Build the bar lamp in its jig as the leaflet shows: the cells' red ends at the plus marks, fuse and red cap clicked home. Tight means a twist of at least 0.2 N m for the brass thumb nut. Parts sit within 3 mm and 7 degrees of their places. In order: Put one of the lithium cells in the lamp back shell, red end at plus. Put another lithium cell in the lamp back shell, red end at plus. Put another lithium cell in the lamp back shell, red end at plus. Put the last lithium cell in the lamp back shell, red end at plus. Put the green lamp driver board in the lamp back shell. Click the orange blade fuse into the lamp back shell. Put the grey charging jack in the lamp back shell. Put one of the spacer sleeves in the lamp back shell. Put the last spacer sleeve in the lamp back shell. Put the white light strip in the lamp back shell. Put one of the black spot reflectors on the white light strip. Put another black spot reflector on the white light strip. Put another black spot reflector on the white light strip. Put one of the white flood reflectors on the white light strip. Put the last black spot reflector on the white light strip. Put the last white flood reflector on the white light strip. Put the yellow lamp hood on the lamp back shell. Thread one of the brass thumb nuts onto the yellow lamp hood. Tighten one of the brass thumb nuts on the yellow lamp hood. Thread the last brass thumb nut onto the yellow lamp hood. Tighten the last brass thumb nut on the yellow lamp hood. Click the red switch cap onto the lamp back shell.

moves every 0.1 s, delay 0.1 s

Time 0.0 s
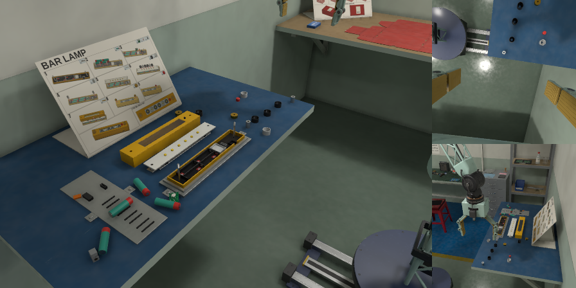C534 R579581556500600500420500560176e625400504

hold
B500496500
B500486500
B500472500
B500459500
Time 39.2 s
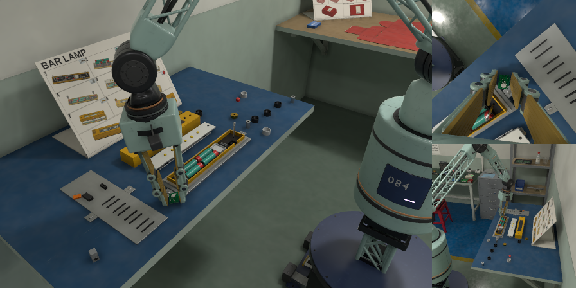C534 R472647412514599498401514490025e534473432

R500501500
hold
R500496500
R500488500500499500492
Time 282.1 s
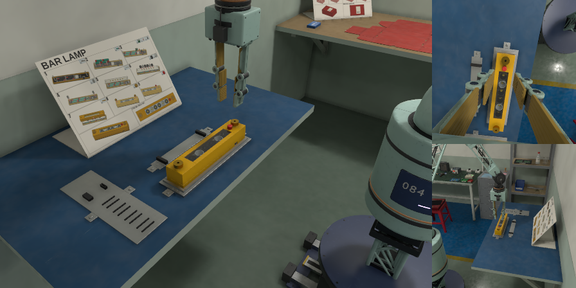C534 R510610475500600500579500439044e586436465

hold
hold
hold
hold
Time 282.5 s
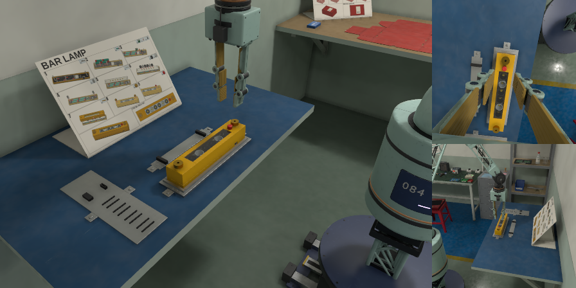C534 R510610475500600500579500439044e586436465

done
